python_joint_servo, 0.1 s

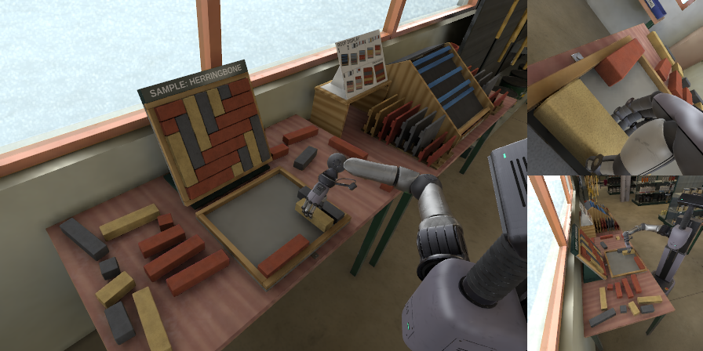R joints 144 101 34 93 -65 -73 -69, 394 -393 856, -1 0 -100, 49 87 0, 42, tips 13 12 105, 18 67 105, 3 67 105, -10 67 102. Torso joints 720. Base. Camera 394 427 1720, 18 -73 -66, -96 -29 6
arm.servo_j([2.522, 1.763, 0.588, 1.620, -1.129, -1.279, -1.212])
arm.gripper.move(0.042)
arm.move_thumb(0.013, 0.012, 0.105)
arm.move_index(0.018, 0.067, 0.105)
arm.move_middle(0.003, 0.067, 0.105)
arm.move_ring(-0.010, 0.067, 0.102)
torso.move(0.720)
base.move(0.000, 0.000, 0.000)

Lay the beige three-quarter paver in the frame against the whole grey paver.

arm.servo_j([2.530, 1.779, 0.572, 1.633, -1.146, -1.270, -1.212])
arm.gripper.move(0.028)
arm.move_thumb(0.015, 0.052, 0.091)
arm.move_index(0.017, 0.044, 0.099)
arm.move_middle(0.003, 0.054, 0.102)
arm.move_ring(-0.010, 0.061, 0.102)
